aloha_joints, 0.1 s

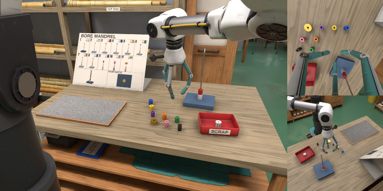R joints 38 42 -63 95 43 -79 68, 577 -272 842, 16 -6 -98, 92 -34 18, 43, tips 0 -28 200, 24 14 200, -24 14 199. Torso joints 527. Camera -212 -249 1210, 89 12 -43, 13 -99 -2
[0.671, 0.740, -1.104, 1.665, 0.756, -1.371, 1.193, 0.25, 0.000, -0.028, 0.200, 0.024, 0.014, 0.200, -0.024, 0.014, 0.199, 0.527]

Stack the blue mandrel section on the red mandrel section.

[0.784, 0.514, -1.124, 1.387, 0.884, -1.438, 1.113, 0.24, 0.000, -0.028, 0.200, 0.023, 0.014, 0.199, -0.024, 0.014, 0.199, 0.526]
